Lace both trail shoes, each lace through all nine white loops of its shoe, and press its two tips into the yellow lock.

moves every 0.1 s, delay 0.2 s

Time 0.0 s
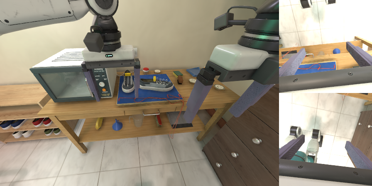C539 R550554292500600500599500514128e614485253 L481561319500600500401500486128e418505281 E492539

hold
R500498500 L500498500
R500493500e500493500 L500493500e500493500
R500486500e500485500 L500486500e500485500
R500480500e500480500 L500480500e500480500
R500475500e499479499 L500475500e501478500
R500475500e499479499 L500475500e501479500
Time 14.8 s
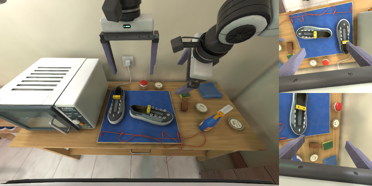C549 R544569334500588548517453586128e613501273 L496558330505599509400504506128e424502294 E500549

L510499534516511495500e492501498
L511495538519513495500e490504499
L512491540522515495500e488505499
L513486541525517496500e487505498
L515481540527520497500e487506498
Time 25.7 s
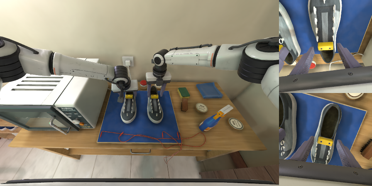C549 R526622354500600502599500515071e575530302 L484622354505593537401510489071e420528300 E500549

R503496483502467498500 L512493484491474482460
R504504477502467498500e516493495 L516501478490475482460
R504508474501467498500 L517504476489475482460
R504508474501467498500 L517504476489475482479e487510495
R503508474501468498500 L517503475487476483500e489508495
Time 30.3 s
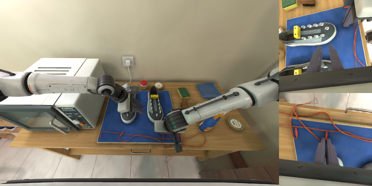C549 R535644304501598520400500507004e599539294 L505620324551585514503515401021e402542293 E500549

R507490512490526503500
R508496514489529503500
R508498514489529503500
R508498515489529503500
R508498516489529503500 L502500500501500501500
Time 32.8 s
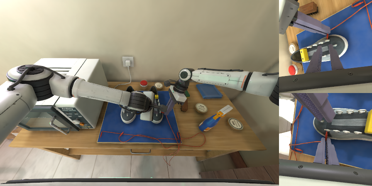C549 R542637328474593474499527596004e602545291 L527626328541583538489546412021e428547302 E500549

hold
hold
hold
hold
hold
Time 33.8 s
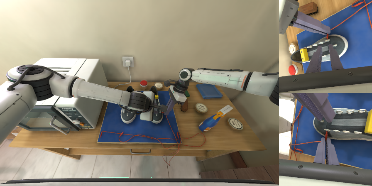C549 R542637328474593474499527596004e602545291 L527626328541583538489546412021e428547302 E500549

R498499500 L501502500500500508491
R495498501500500501500 L502504500500501516500
R494498501 L503504500500501519500
R495498501 L502504501500500519500
R494497501 L502504501500500518500
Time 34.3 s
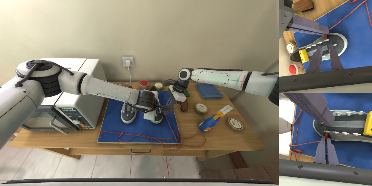C549 R541636328474593474499527596004e602545291 L527627328528588538481544412020e435544303 E500549

R494496500 L503503501500500517500
R494497500e496495503 L503504501500500510500
R495497501 L503506501501500503500
R497498501 L502508502
L503507502
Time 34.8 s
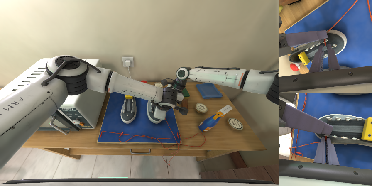C549 R538635328474593474499527596004e600544293 L529630329504592538470537412012e455541302 E500549

L502504501
hold
hold
L500500500500500500487
hold
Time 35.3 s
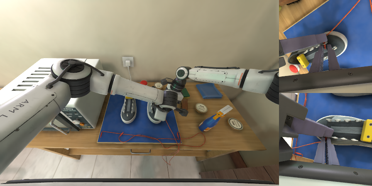C549 R538635328474593474499527596004e600544293 L530632330504592538470538412012e457543302 E500549

hold
hold
hold
hold
hold
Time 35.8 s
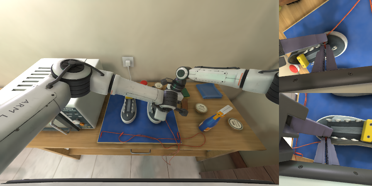C549 R538635328474593474499527596004e600544293 L530632330504592538470538412004e457543302 E500549

L500500500
hold
hold
R500500500500500500510
R500500500500500500507
hold
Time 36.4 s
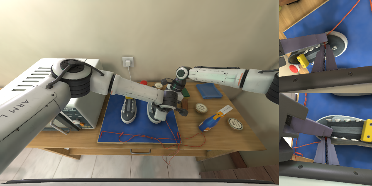C549 R538635328474593474499527596004e600544293 L530632330504592538470538412004e457543302 E500549

hold
hold
hold
R501496501
R503489502
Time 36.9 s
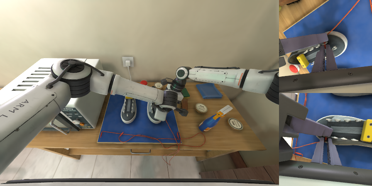C549 R538635328474593474499527596011e600544293 L530632330504592538470538412004e457543302 E500549

R504489502 L497498500500500501500
R502495501 L492495501500500503500
R500496500500500500507 L488492502500500505500
R498491500500500501500 L487491501500500506500
R498489501501500502500 L488492500500499504500
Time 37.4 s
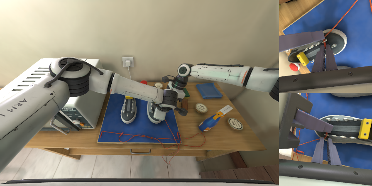C549 R539631329474593474499527596011e601542292 L527631330501592538469537412004e457542302 E500549

R497491502504500501500 L490493501500499502500
R496493502507500500500 L491495501
R496494502508500500500 L493495501
R496496503509501498500 L496495500496499496500
R496497504510501494500 L498496499488496488500
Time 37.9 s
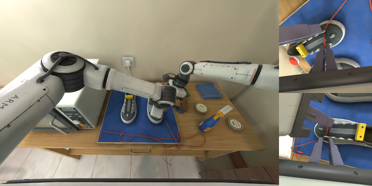C549 R537626330472594482498518598018e605539290 L521627330496592538468535412004e454538303 E500549

R495497504510501492500 L499498500483494483500
R494497503509501494500e495486503 L500500502482494481500
R495496503509501495500 L500501504482494482500
R495496504510501494500 L500501505482494485500
R494496504510501492500 L500500505483494488500
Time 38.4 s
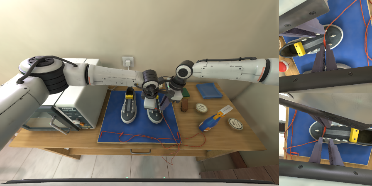C549 R535624332482598499501501600018e604533291 L521625331518597514483517403004e439542303 E500549

R495497503509501491500 L499501505483493489500
R495496504509500491500 L499501505483493489500
R495496504510500491500 L499500506483493489500
R495499503508500493495 L500499504487495492500
R494505502 L501499501494498496500
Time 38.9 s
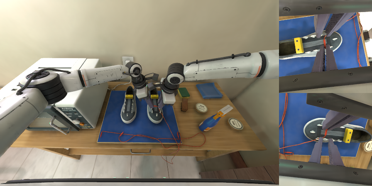C549 R532622334497598518501482598018e598527294 L521625334541590486496486401004e432552301 E500549

R495508502 L501500500
R497506502
R498503500500500500487
R499501500
hold
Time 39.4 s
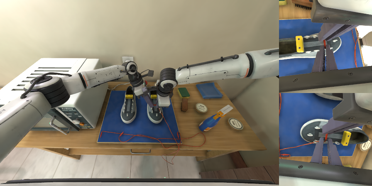C549 R529624335502597523500477597005e592527297 L521625334547586479498478403004e432556300 E500549

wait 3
Le500494502
Re498497500 Le500484504
Le502480505
Le503480504
Le505479504
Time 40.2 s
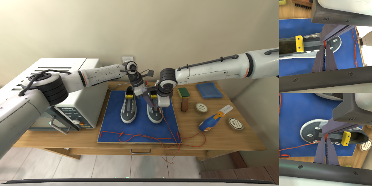C549 R529624335502597523500477597004e592526297 L521625334547586480498478402004e432550302 E500549

Le507478504
Le507481503
Le506487502
hold
hold
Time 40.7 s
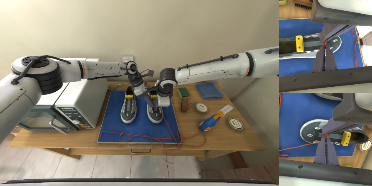C549 R529624335502597523501477597004e592526297 L521625334547586480498478403004e435541303 E500549

hold
L500500500500500500510
L500500500500500500508
hold
hold
R500501500500500499500 L498499500
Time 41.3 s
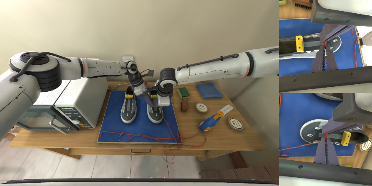C549 R529624335502597523500477597004e592526297 L521625334546586480498478402014e435539303 E500549

R502504500500500496500 L491495501
R503508500500500492500 L484493503501500499509
R503512500500500488500 L485500503505499495500
R504513500500500488500 L490508501508499490500
R502507500500500493500 L492511500510499488500
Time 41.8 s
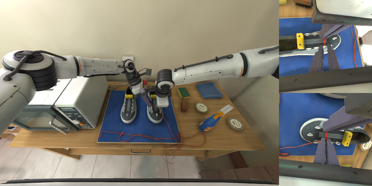C549 R530625335508597523499477597004e588526298 L517623335547586480498479402012e432538303 E500549

L494511500510498488500
L494510499510498488500
L493509500509499489500
R500500500 L496505500505499494500
L499502500
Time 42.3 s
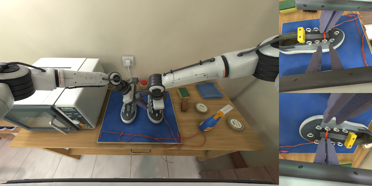C549 R531629335519596523496478597004e581528301 L512629335566575498499499400021e411547296 E500549

L501500500500500500500
L500500500
hold
hold
hold
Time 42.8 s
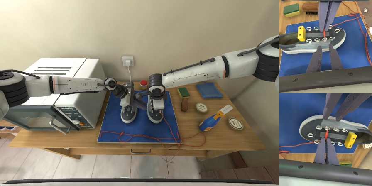C549 R531629335519596523496478597004e581528301 L511629335569573501499502400021e410548296 E500549

hold
hold
hold
hold
R498501501500500499500 L502501500500500500491
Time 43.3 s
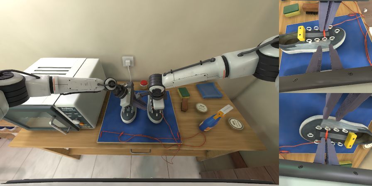C549 R531629335519596523496478597004e581528301 L511629335569573501499502400021e410548296 E500549

R495503501 L504502500
R494503500 L505503500
R494503500 L505503499
R494502501500501500500 L505502499
R493501501 L504502500
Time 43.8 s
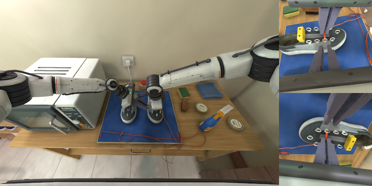C549 R528630335520595523496478597004e578529302 L513631335569573501499502400012e411548296 E500549

R493501500 L504503501
R494501500 L505503500e507500503
R496501500 L506503500e507499503
L505503500
L505504500
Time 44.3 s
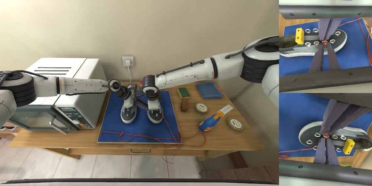C549 R525631335520595522497478597004e575530302 L516632335569573501499502400012e414549298 E500549

L505503500
hold
hold
L499500500500500500487
hold
L500500500
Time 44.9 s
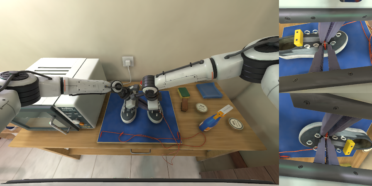C549 R525631335520595522497478597004e575530302 L518633335569573501499502400012e416550298 E500549

hold
hold
hold
hold
hold
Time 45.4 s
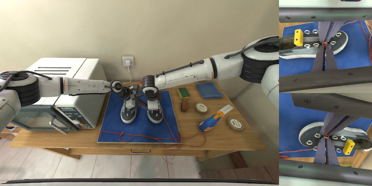C549 R525631335520595522497478597004e575530302 L518633335569573501499502400004e416550298 E500549

hold
R500500500500500500510
R500500500500500500507
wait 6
R500496499
R500489498
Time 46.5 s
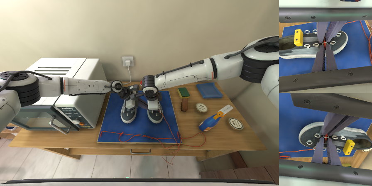C549 R525631335520595522497478597011e575530302 L518633335569573501499502400004e416550298 E500549

R500483498500500500507 L497500500500500502500
R500482499e503487498 L491500501500500506500
R498487500500500503500e505491498 L487500501501500508500
R496494501500500507500e516495496 L486500499500500509500
R496499501500500511500 L487499499500500507500
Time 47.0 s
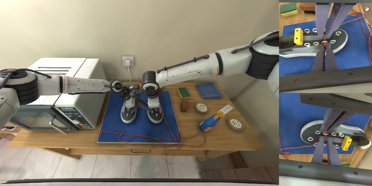C549 R525625334520595523497478597011e576526302 L516633335566575501499502400004e416547299 E500549

R495500501500500513500 L489499500500501504500
R495500501500500513500 L492495500500501505500
R495500501500500513500 L497487501500500511500
R495501500500500514500 L502483501500500516500
R495500501500500514500 L504483502500500517500
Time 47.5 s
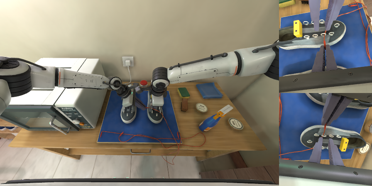C549 R522623335498597523502477597018e590527298 L510632335554584501498502400004e420535300 E500549

R494502501500500510494 L503487502500500513500
R492506502500499505500 L501494501500500506500
R492507502
R495505501
R498502501 L500499500500500500500
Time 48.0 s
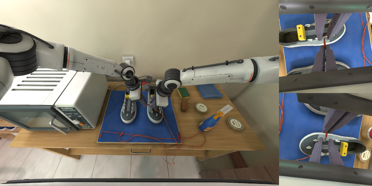C549 R519625336481596522505478597018e596532295 L511625336535594501498502400004e431524302 E500549

hold
hold
R500500499500500500488
hold
R500500500
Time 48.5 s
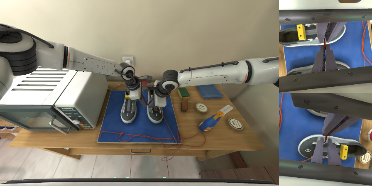C549 R518626336481596523505478597012e595532296 L511625336535594501498502400004e431524302 E500549

hold
hold
hold
hold
hold
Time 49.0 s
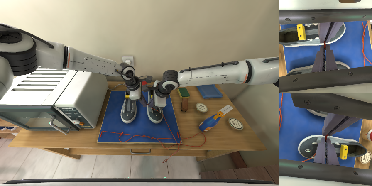C549 R518626336481596523505478597004e595532296 L511625336535594501498502400004e431524302 E500549

hold
hold
hold
hold
hold
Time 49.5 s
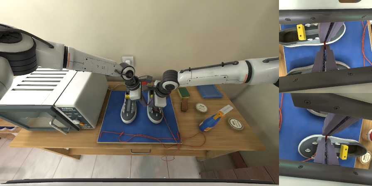C549 R518626336481596523505478597004e595532296 L511625336535594501498502400004e431524302 E500549

hold
hold
hold
hold
hold
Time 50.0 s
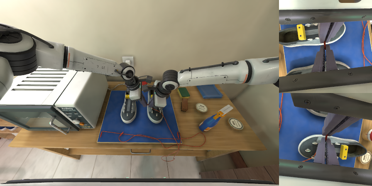C549 R518626336481596523505478597004e595532296 L511625336535594501498502400004e431524302 E500549

hold
hold
hold
L500500500500500500510
L500500500500500500508
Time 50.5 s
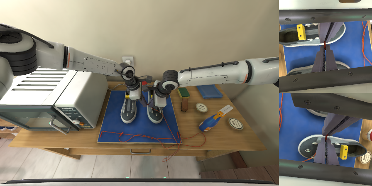C549 R518626336481596523505478597004e595532296 L511625336535594501498502400004e431524302 E500549

hold
hold
L499500500
R501499500 L493494500
R502495500 L486488500501500499507
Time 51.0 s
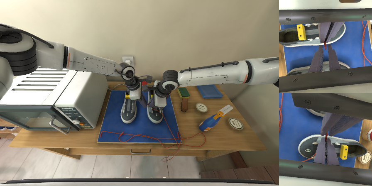C549 R518626336481596523505478597004e595532296 L511625336535594501498502400014e431524302 E500549

R500478503e502486498 L486488498507498492500
R497460507e500478498 L491492495513496484500
R496452509503500500500e501474496 L496494494509497486500
R497451510506501501500
R498451509507501501500
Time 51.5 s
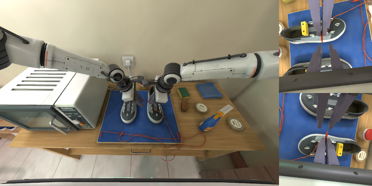C549 R518613338481595523505477597004e597524294 L505620334548587514503514401021e417518298 E500549

R498451508507500501500
R498451508508500501500
R498451508508500502500e505478490
R498451509508500502500e503478490
R497450509507500501500e502481491
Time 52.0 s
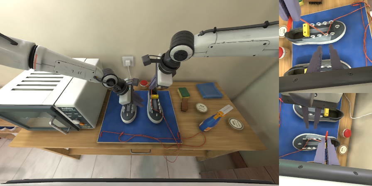C549 R516588342479591536507465593004e599515291 L505620334550585514503515401021e416518298 E500549

R496451508506500501500e499482492
R496451508505500501500e497482493 L500500500501500500500
R495451508505500501500e495482494
R495451508505500501500e493483495 L500500500
R495451508505500500500e491483495
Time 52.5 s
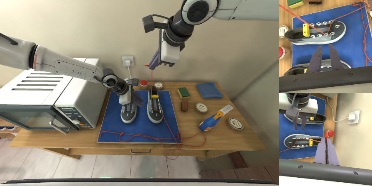C549 R514558347477585548508453588004e599502285 L505620334550585515503515401021e417518298 E500549

R494451508504500501500e490484495
R494452508504500501500e489484495
R495454508505500501500e489485495
R496460507504500501500e490487496
R497468505503500501500
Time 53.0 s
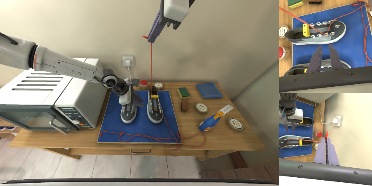C549 R512533351475581553508447584004e594494283 L505620334550585515503515401021e417518298 E500549

R498482503502500500500
hold
hold
hold
hold
